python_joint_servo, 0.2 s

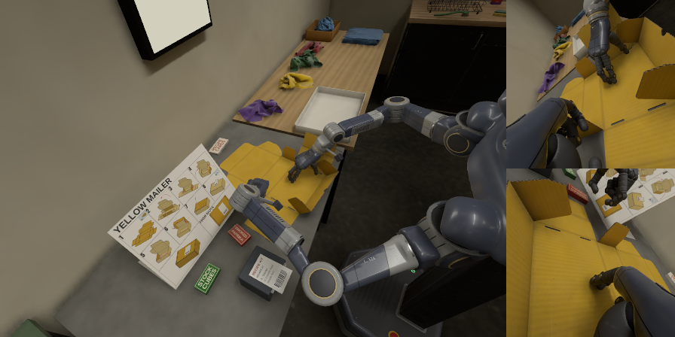R joints 31 77 -92 84 76 -47 1, 542 -14 14, 3 3 -100, 59 81 4, 96, tips 15 -16 121, 24 106 124, 6 107 125, -10 40 66, -21 39 60. L joints 46 78 -74 58 111 -74 -69, 598 226 80, 11 -12 -99, -26 95 -14, 23, tips 17 -20 107, 16 -74 108, 6 -44 74, -10 -40 66, -22 -39 60. Torso joints 477. Base. Camera 250 651 834, 46 -52 -72, -80 -59 -8
right.servo_j([0.534, 1.344, -1.614, 1.469, 1.335, -0.815, 0.011])
right.gripper.move(0.096)
right.move_thumb(0.015, -0.016, 0.121)
right.move_index(0.024, 0.106, 0.124)
right.move_middle(0.006, 0.107, 0.125)
right.move_ring(-0.010, 0.040, 0.066)
right.move_little(-0.021, 0.039, 0.060)
left.servo_j([0.796, 1.354, -1.291, 1.019, 1.931, -1.293, -1.207])
left.gripper.move(0.023)
left.move_thumb(0.017, -0.020, 0.107)
left.move_index(0.016, -0.074, 0.108)
left.move_middle(0.006, -0.044, 0.074)
left.move_ring(-0.010, -0.040, 0.066)
left.move_little(-0.022, -0.039, 0.060)
torso.move(0.477)
base.move(0.000, 0.000, 0.000)

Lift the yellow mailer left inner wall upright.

right.servo_j([0.530, 1.319, -1.633, 1.445, 1.334, -0.806, -0.012])
right.gripper.move(0.092)
right.move_thumb(0.013, -0.008, 0.123)
right.move_middle(0.006, 0.098, 0.128)
left.servo_j([0.897, 1.319, -1.309, 1.035, 1.950, -1.344, -1.303])
left.gripper.move(0.024)
left.move_ring(-0.010, -0.040, 0.067)
left.move_little(-0.020, -0.039, 0.060)
